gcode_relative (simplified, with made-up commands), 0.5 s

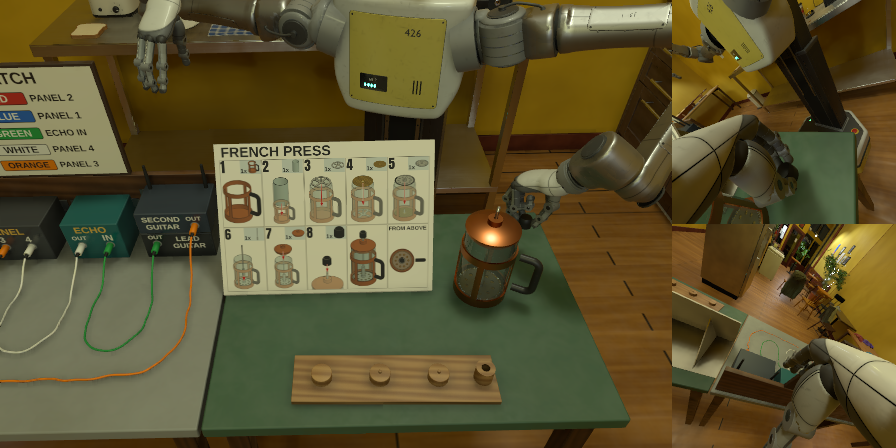R 382 -411 325, 0 0 -100, 100 0 0, 104, tips 9 -10 133, 25 112 135, 7 113 135, -11 113 131. L 359 346 91, 1 0 -100, 49 87 0, 19, tips 16 -33 134, 26 -68 135, 6 -70 135, -11 -47 60. Base. Camera 1242 218 803, -71 -23 -67, -30 95 -2

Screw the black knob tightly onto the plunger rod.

T1 G91 G1 X0.4 Y-0.2 Z-0.2
T2 G91 G1 X60.2 Y-30.9 Z92.9 A0.0 B0.0 C0.0 S4.2
T2 M100 (thumb) 1.0 -6.1 -3.0
T2 M100 (index) -0.1 3.2 -1.2
T2 M100 (middle) 0.1 3.0 -1.1
